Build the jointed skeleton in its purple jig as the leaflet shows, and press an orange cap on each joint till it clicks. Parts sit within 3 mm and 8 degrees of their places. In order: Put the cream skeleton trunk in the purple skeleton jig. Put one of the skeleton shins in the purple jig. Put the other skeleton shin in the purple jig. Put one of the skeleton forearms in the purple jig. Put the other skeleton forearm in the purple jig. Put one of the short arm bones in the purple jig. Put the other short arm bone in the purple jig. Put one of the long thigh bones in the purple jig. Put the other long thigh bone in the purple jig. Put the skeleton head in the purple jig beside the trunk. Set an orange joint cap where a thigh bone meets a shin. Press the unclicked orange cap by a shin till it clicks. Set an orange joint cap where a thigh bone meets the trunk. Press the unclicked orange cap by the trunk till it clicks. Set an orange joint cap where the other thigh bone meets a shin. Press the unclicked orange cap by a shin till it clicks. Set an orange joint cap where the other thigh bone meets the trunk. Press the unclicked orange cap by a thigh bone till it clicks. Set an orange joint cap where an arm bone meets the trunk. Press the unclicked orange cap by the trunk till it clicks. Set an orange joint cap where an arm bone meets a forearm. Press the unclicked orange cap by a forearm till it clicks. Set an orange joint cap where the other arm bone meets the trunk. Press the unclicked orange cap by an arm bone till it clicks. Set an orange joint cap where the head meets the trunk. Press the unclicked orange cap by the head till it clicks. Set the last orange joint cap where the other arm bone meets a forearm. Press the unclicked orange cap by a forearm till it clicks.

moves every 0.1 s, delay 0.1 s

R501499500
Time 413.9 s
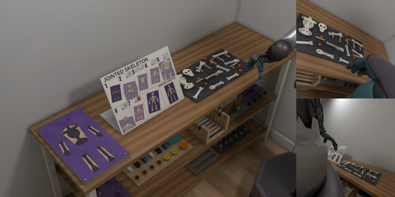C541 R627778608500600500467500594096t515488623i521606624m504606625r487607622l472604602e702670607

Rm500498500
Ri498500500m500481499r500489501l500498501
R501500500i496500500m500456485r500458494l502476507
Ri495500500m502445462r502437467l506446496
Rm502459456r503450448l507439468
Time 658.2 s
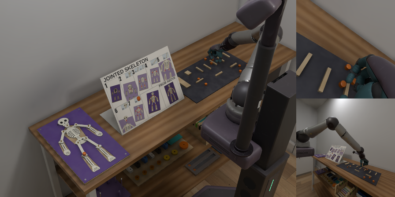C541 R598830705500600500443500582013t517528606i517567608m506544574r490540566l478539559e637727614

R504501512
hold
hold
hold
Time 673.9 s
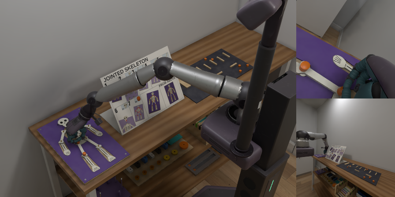C541 R417835549498600500412498452000t517540604i520551606m507544566r490540559l479540554e517741566

R504496499m500500497l500501498
R504491500m500501498r500501498
R503488500r499501499l500501499
R502487500t503520486i504482486
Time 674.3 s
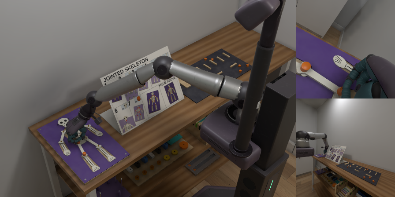C541 R418834549500600500413500451000t517541606i519550607m507545563r490541557l479541551e518739566

R502490500t504520485r499502499
hold
hold
Rt504520486i504483486
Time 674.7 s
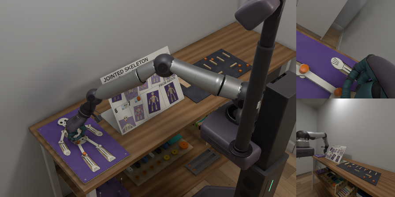C541 R418831549499600500413500451000t517541606i520550607m507545563r490543556l478542551e518737566

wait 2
Rt503515490i503487490m500501498r500501498l500501498
Rt502510493i502491493m500501497
Rt501506495i501495496r500501498
Rt501501498i501499499m500501498r500501498l500501499
R501492500t500499499i500502500m500500501r500499500l500499500
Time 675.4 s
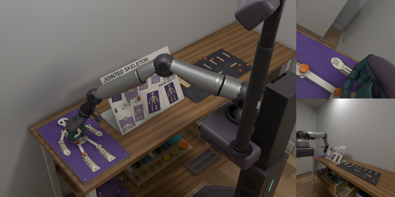C541 R418831549500600500413500451000t517540606i519550607m507546560r490544554l478543549e518737566

R502483499t500493500i499510501m500498506r500497503l501498503
R510474497t500487502i498516501m499497512r500496508l501498507
R522468494500501500500t500487501i498515501m499498511r500498511l501498509
R539471490500504500500t500492500i499508500m500499507l501498507
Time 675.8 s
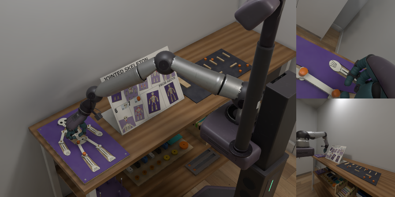C541 R419826549499600500413500451007t517531606i518563608m506543569r490540559l478541554e519733567

R555478486500506500500t500498500m500500504r500501504
R567487485500509500500r500500502
R573493486500510500500i500499500r500500501l500500501
R575497494500512499500
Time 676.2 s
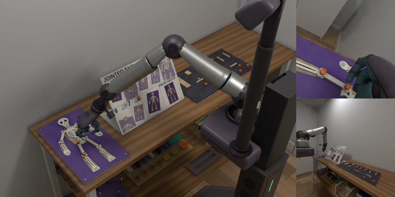C541 R436819545499600500409499458014t517526607i518568608m506543574r490540566l479539559e527715568

R576499503500512499500t500501500
R575500515500513499500i500499500
R573500523500512499500
R570500531500512499500
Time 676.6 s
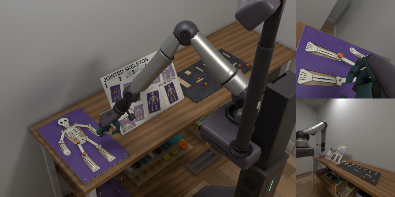C541 R459819546499600500404499471013t517527607i518566608m506543574r490540566l479539560e538701571

R567500536499512499500
R565500540500513500500
R563499543500513500500
R561499545500512500500
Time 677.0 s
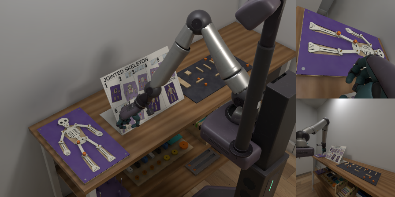C541 R481819558499600500401499484013t517527607i518566608m506543574r490540566l479539560e551694580

R559499547500512499500e551495534
R558500549500512499500e553497532
R557499550500513500500e556498529
R557499550500513500500
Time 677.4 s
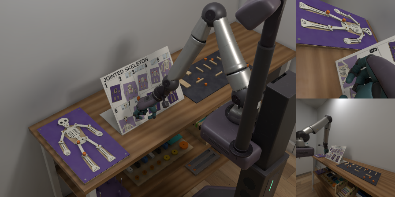C541 R499819574500600500400500498013t517527607i518566608m506543574r490540566l479539560e567692591

R557499550500513500500
R557500550500512500500
R557500550500512500500
R557500550500512500500
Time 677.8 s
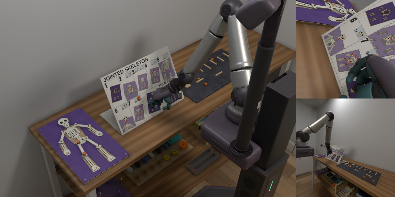C541 R517819590499600500401499513013t517527607i518566608m506543574r490540566l479539560e586691599

R557500550500513500500
R556500551500513500500
R555500552500513499500
R554500553500513499500
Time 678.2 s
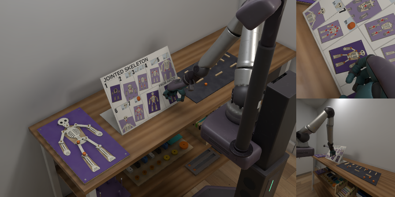C541 R535819606499600500404499526013t517527607i518566608m506543574r490540566l479539560e607693601

R554501553500513500500
R552502555500512500500
R551502556500512500500
R549503558500512500500
